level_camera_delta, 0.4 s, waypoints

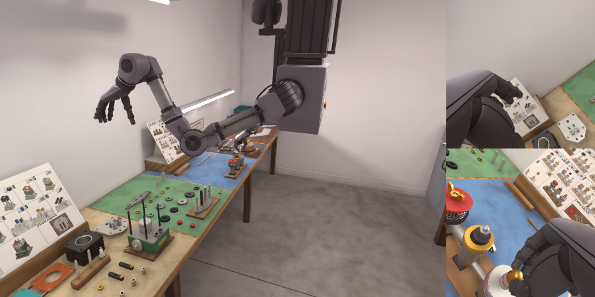R 123 669 1779, 2 100 0, -100 2 2, 10, tips 14 33 124, 22 59 125, 5 56 125, -12 41 58, -27 39 53. L -378 248 971, 0 100 0, 93 0 -38, 96, tips 15 12 123, 26 -105 124, 5 -106 125, -16 -106 122, -40 -102 103. Base. Camera 1618, 0 35 94, 100 0 0

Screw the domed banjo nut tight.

R500500498500590502490t503513496i499492497m500494497r500501498l500501498 L500500500500500500500 B500500500
